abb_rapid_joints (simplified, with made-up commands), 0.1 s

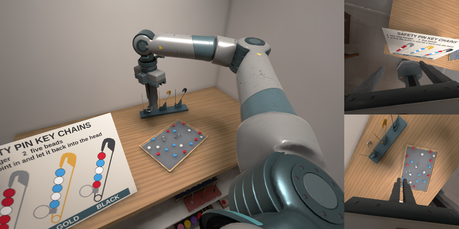R joints 108 64 -101 101 -83 96 -54, 570 -447 1008, -1 -5 -100, -100 -1 1, 9. L joints 121 28 -91 104 -60 97 -103, 514 94 1172, 0 0 -100, 0 -100 0, 128. Torso joints 662. Base. Head -48 37. Camera 114 -66 1401, 54 -59 -60, -74 -67 0
T_ROB_R: MoveAbsJ [108.3,63.6,-100.8,101.1,-83.2,95.8,-54.0], v10, fine, tool0;
T_ROB_R: g_MoveTo 9.2;
T_ROB_L: MoveAbsJ [120.8,28.3,-90.8,103.9,-60.4,96.6,-102.7], v10, fine, tool0;
T_ROB_L: g_MoveTo 128.0;
Set_torso [662.1];
Set_base [0.0,0.0,0.0];
Set_head [-47.6,36.9];

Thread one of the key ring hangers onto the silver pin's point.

T_ROB_R: MoveAbsJ [108.1,59.6,-100.4,89.6,-83.4,95.9,-74.9], v500, fine, tool0;
T_ROB_R: g_MoveTo 7.2;
T_ROB_L: MoveAbsJ [120.7,28.3,-90.8,104.1,-60.5,96.5,-102.7], v10, fine, tool0;
Set_torso [663.2];
Set_base [-0.2,-0.1,0.0];
